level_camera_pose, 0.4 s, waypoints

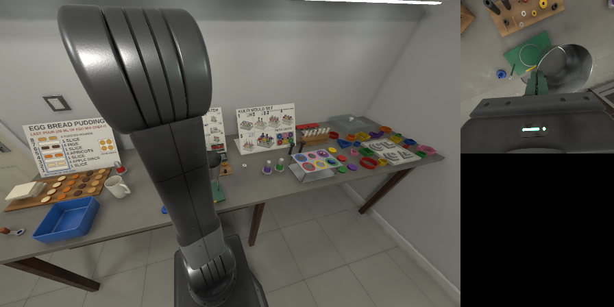R -147 439 474, 15 99 0, 99 -15 -2, 2. Base. Camera 685, 0 65 76, 100 0 0
R463610368515599500599485498002 B500500500

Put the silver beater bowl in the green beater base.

R450611366515599498599485492000
